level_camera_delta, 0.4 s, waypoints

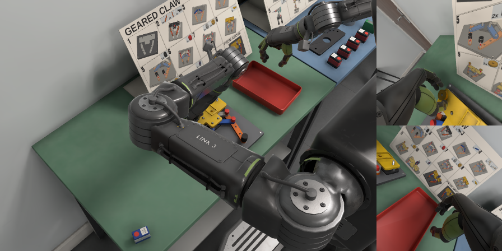R 271 839 831, 0 100 0, -86 0 50, 36, tips 15 21 124, 23 72 126, 7 72 125, -10 40 66, -21 39 60. L 5 847 610, 0 100 0, 93 0 37, 32, tips 15 -23 124, 24 -70 126, 6 -71 125, -10 -40 66, -21 -39 60. Base. Camera 915, 0 82 57, 100 0 0

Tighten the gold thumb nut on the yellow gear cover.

R500500500500500500501t500500500i500500500m500500500r500500500l500500500 L500500501500500500488t500498500i500510500m500509500r500500500l500500499 B500500500
